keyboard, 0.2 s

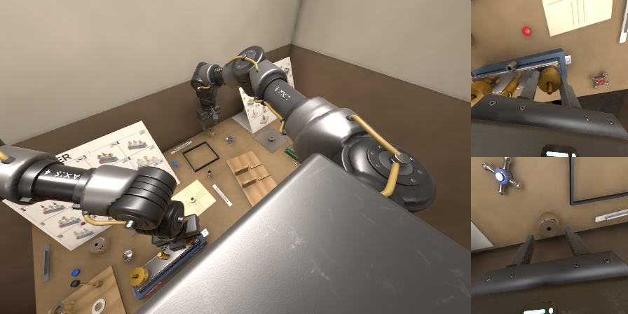R -139 565 654, -9 99 11, -76 0 -65, 61. L -152 539 101, 0 100 0, 97 0 26, 40. Base. Camera 639, 0 79 61, 100 0 0

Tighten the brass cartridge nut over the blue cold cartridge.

L> e24 x10
